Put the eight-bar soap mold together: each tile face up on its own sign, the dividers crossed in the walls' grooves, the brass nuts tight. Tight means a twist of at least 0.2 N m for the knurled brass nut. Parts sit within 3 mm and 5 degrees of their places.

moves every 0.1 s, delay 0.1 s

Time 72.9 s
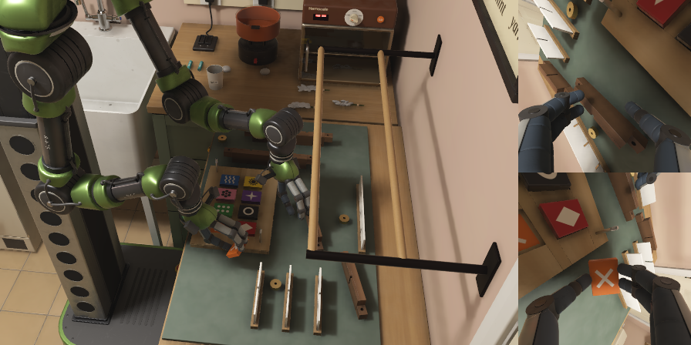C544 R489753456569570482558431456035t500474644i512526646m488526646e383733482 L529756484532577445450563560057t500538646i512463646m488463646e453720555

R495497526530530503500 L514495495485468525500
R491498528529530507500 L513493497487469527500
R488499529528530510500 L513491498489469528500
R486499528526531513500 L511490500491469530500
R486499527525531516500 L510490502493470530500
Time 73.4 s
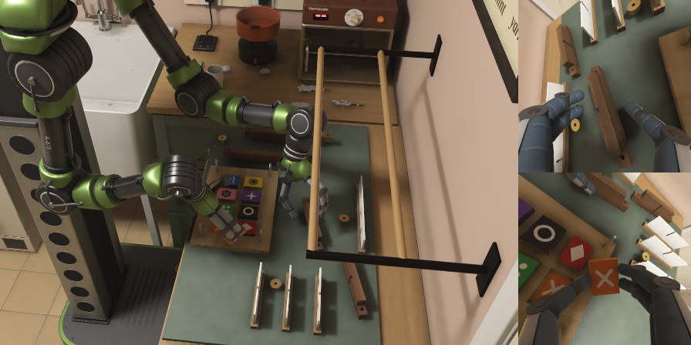C544 R485752467554583485533462413035t500474644i512526646m488526646e384733481 L535753482527579445411543517057t500538646i512463646m488463646e463715555

R485498526523531519500 L508491505496473529500
R485499525521530521500 L506494507499477527500
R486501522518527522500 L502499509501483522500
R488504518515524521500 L500504508502489517500
R490508512511518519500 L499507505502494510500
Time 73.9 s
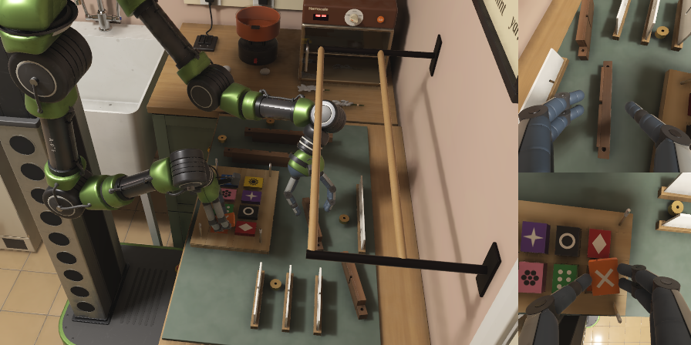C544 R479753476524597494499494400035t500474644i512526646m488526646e389734479 L537752484514585450401509487057t500538646i512463646m488463646e470709555

R493511507507512515500 L500507501
R495512504504506509500
R497510502
R498506501
R499503501
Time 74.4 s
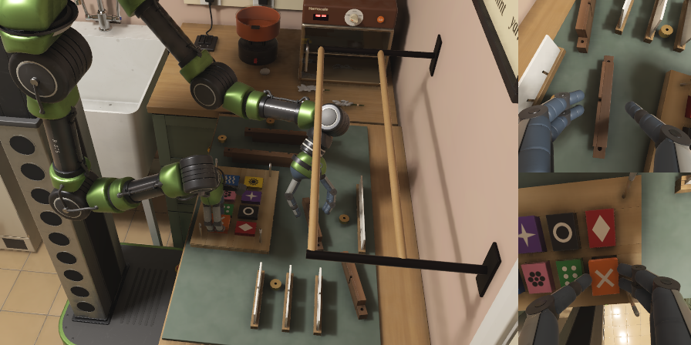C544 R477757478510599499489500401035t500474644i512526646m488526646e391734478 L537754484512587451401505485057t500538646i512463646m488463646e471708555

hold
hold
hold
R499503500 L499504498t500496500i500504500m500504500
R499507500499501500500 L500508496t500495500i500505500m500505500
R499510500 L500511494500499500500t500495500i500505500m500505500
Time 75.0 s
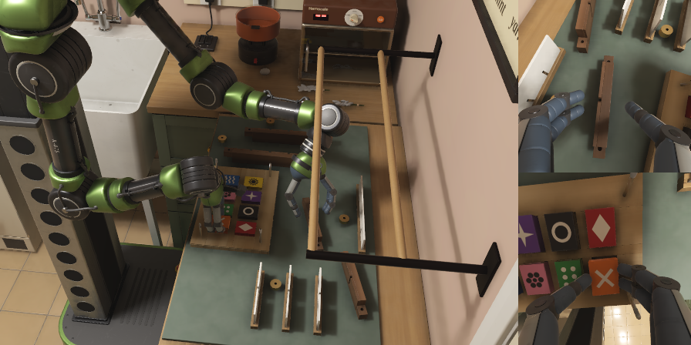C544 R477758478510599499489500401035t500474644i512526646m488526646e391734478 L537755484512587451401505485054t500536646i512465646m488465647e472707554

R500509500 L501512494t500495500i500505500m500505500
R499506500t500513497i500488497m500488496 L500511494t500495500i500505500m500505500
L500510495t500494500i500505500m500505500
R499502501 L500507497t500494500i500505500m500505500
L500505498t500494500i500505500m500505500
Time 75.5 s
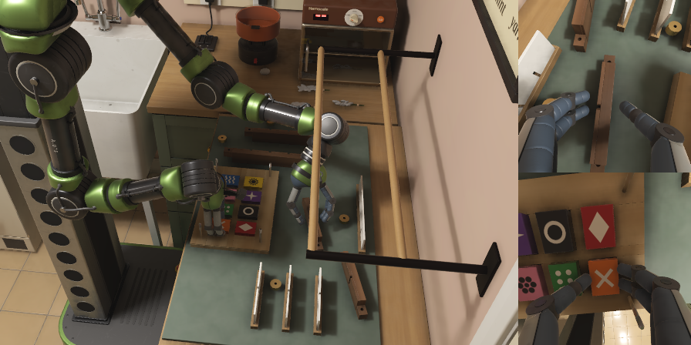C544 R477761478510599498488499401035t500473645i512525646m488525645e390734479 L538760481512587452401505484038t500528646i512472646m488472647e473706553

Lt500494500i500505500m500505500
Lt500494500i500505500m500505500
Lt500494500i500505500m500505500
Lt500494500i500505500m500505500
Lt500494500i500505500m500505500
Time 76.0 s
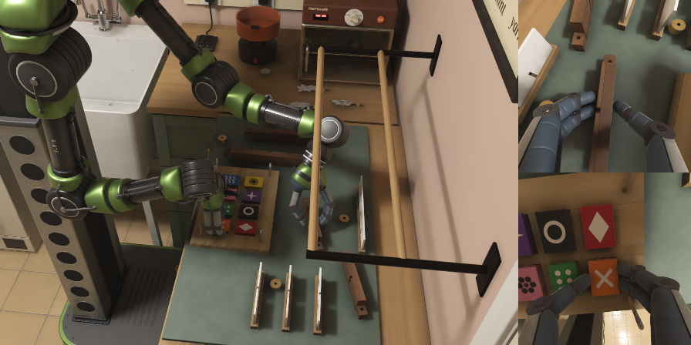C544 R477761478510599498488499401035t500473645i512525646m488525645e390734478 L538761481512587451401505484022t500519646i512480646m488480647e473705553

Lt500499500i500505500m500505500
Ri500489497m500490498 Li500499500m500505500
Lt500493497i500503499m500503499
Lt500486494i500507497m500506497
Lt500482493i500511496m500510496
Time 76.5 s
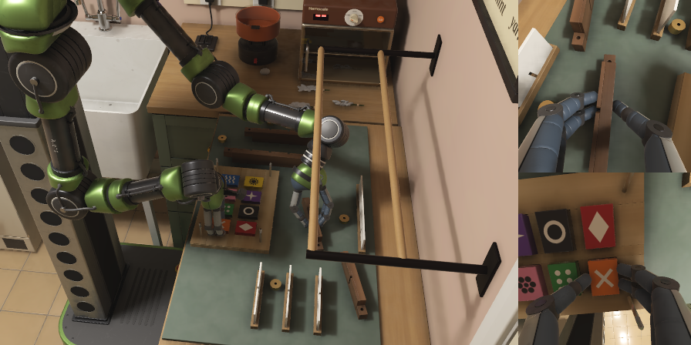C544 R477761478510599498488499401035t500473645i512525646m488525645e390734478 L538761481512587451401505484016t500516646i512482647m488483647e473705553

Rt500509498i500493498m500494499 Lt500479491i500516494m500515494
R499501500501500500500t500501500i500499500m500499500 Lt500475487i500521491m500521491
R499500500t500499500i500501500m500501500
R499498500t500498500i500503500m500503500
R499495500500500499500t500498500i500503500m500503500 L499497500i500522491
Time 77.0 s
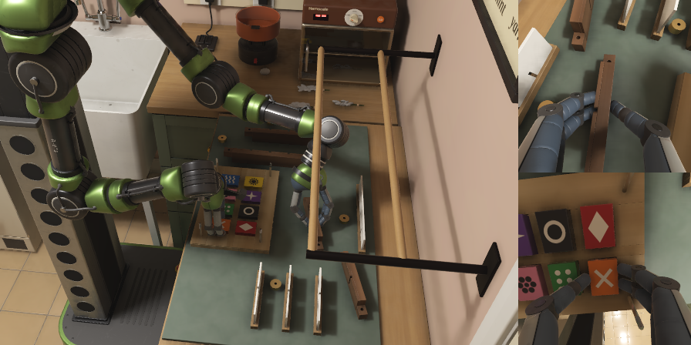C544 R477761478510599498488500401038t500471645i512526646m488526645e390734479 L538761481512587452401505484014t500514644i512482646m488483646e473705553

R499489500t500498500 L498491500m500522491
R499484497500502499500i500502500m500502500 L494485500500497500500
R499480492500506499500t500499500i500502500m500502501 L488478498501492501500
R499480483501512499500t500499500i500502500m500502501 L478475496502486502500
R500482471501518499500m500502501 L467474493503478503500
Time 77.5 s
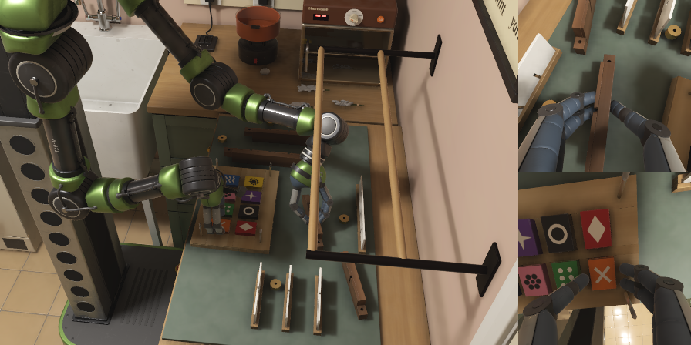C544 R478756476511599498484500401043t500469645i512530646m488529646e391734479 L536756480514587453402504479014t500514644i512483646m488483646e469709553

R501486458502523500500 L457476491504472504500
R502490447503528501500 L449476488504466504500
R502494439503531502500 L445477487504463503500
R502497436503532503500 L444477486503461502500
R502498434503532504500 L444478486502461501500
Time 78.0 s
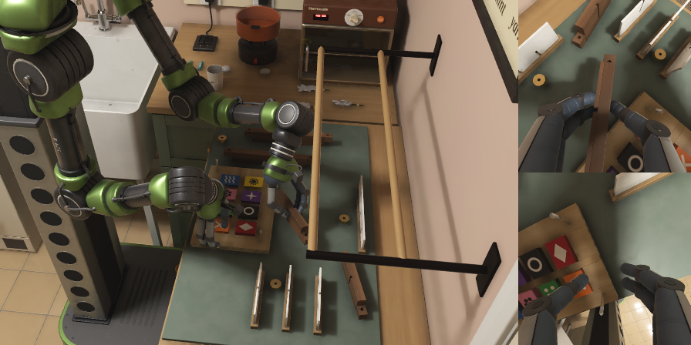C544 R478751457509600499451504413045t500469645i512531646m488531647e397735478 L518747476528590468420503440014t500514644i512483646m488483646e450722556

R502499434502532504500 L445478487501461499500
R502499434502533504500 L445480487500461497500
R502500434501533504500 L447483487499462495500
R502500436501532504500t500499500 L450488488498465494500
R502500441500529503500 L458494490497471494500
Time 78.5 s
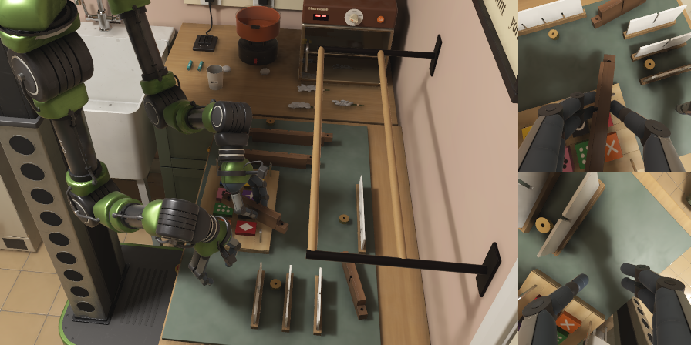C544 R479751429503600500417503444045t500469645i512531646m488531647e407734471 L497739471543590489463506407014t500514644i512483646m488483646e433727556

R502499450500525503500 L467501493497478495500
R501499463499519502500 L477508496498484496500
R501499475499513501500 L485511498499490497500
L492511499
L496509501
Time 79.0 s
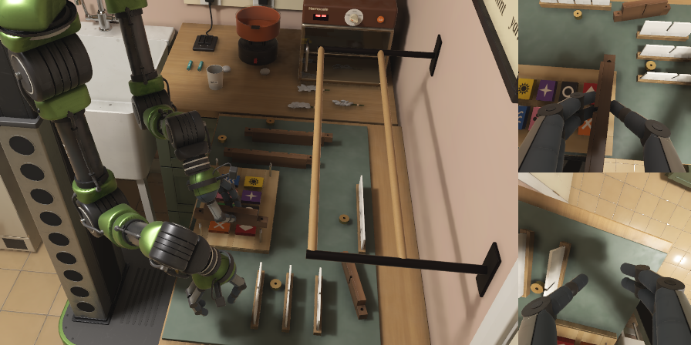C544 R480751412500600501404500472046t500468645i512531646m488531647e412733464 L486741468550587499490505401014t500514644i512483646m488483646e427729557

hold
L499502501
hold
hold
Lt500477489m500522490
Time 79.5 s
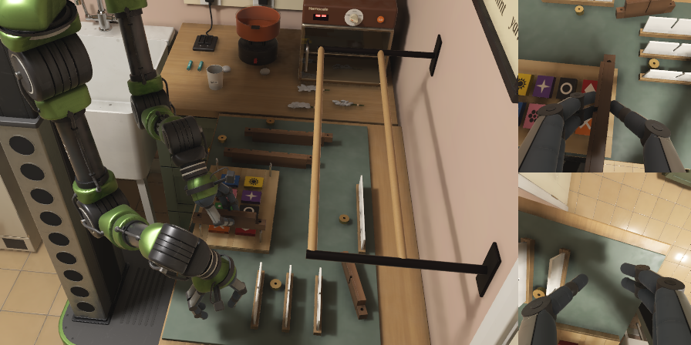C544 R480751411500600500404500473046t500468645i512531646m488531647e412733464 L485743468550586500491505401014t500514644i512483646m488483646e426729557

R499499501
L500500501502499500500
L501502500504497501500
L501505499
L500507499
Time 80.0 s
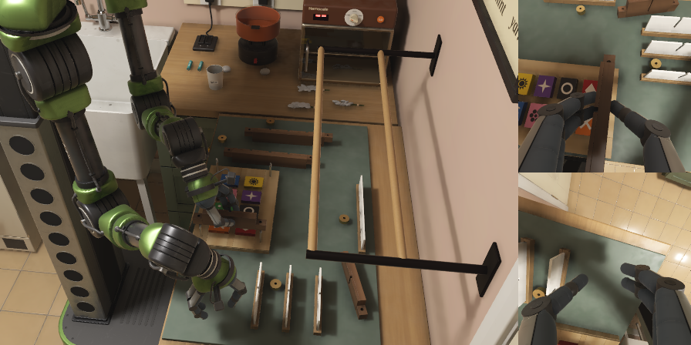C544 R480751411500600500404500473046t500468645i512531646m488531647e412733464 L486743468550587504493508401014t500514645i512483646m488483646e427729555

L499508500
L499507501
L499505502
hold
hold
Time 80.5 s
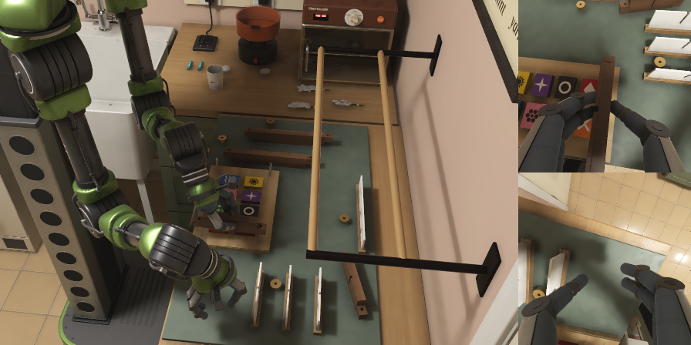C544 R480751411500600500404500473046t500468645i512531646m488531647e412733464 L486746467550587504493509401014t500514645i512483646m488483646e427729556

hold
L499500502500501500500
L499499502
L499499503500502500500
L499500503500502498500
L498500502500501498500
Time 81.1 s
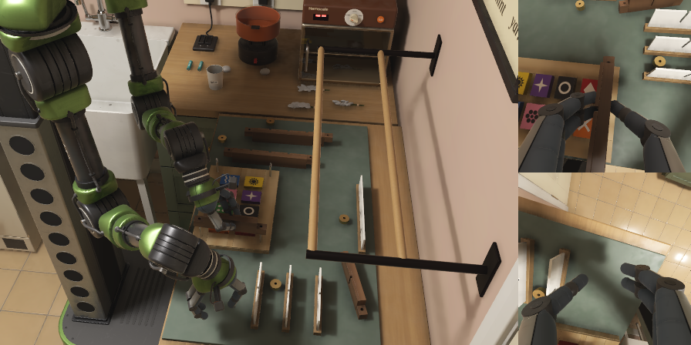C544 R480751411500600500404500473046t500468645i512531646m488531647e412733464 L486746468549587504492509401014t500514645i512483646m488483646e427729556

L498500500499499497500
L498500500499499497500
L498502501499500496500
hold
hold
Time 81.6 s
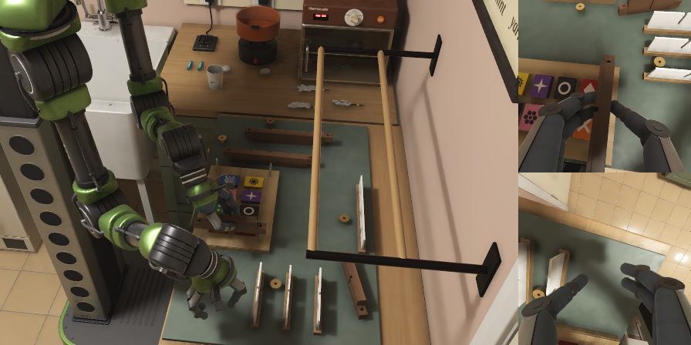C544 R480751411500600500404500473046t500468645i512531646m488531647e412733464 L486747468553585503492508401014t500514645i512483646m488483646e425730558

L499499501500500499500
hold
hold
hold
L499506501500500502500
L499514501500500503500
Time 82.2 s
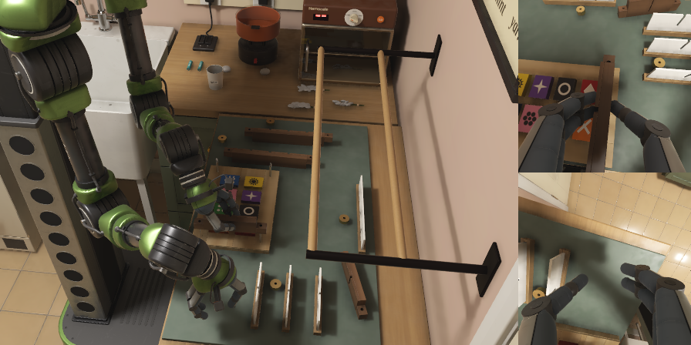C544 R480751411500600500404500473046t500468645i512531646m488531647e412733464 L486747468554584503492509401014t500514645i512483646m488483646e425730558

L500520500
L499521500i500522490
L499518500
L499514501
L499510501
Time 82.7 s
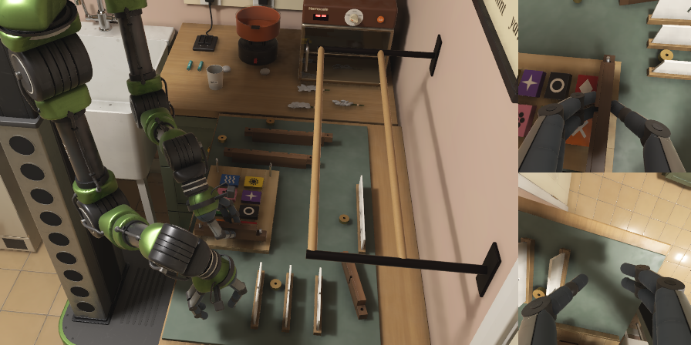C544 R480751411500600500404500473046t500468645i512531646m488531647e412733464 L486755467552586503492509401014t500514645i512483646m488483646e425730559

L499507501
hold
hold
hold
R505498503500501499500m500499500 Lt500482492i500517493m500517493
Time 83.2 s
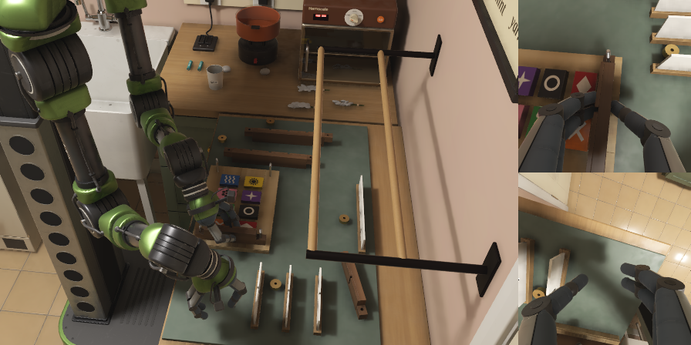C544 R480751411500600500404500473046t500468645i512531646m488531647e412733464 L486757467552586503492508401014t500514645i512483646m488483646e425730560

R513497505500501498500m500499500 Lt500494498i500506498m500506498
R526494509500502496500m500499500 L500498501t500501500i500499500m500499500
R538492513501502494500m500501500 L500495501t500502500i500498500m500498500
R550491517501503493500 L500490501t500503500i500497500m500497500
R559491520501503492500 L500485502t500503500i500496500m500496500
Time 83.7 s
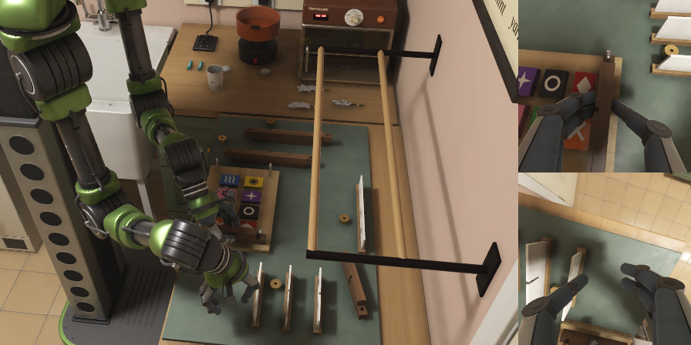C544 R492749414505600501403505475046t500468645i512531646m488531647e415733463 L486756467552586503492508401019t500517645i512480646m488481646e425730559

R564490522501503491500 L501479506500500501500t500513500i500489500m500489500
R565491522501503490500 L503475511t500513500
R565491522501504490500 L508474521500500503500t500510500
R565493522501504491500 L512478532500500504500
R566494523501504492500 L517483545500500505500
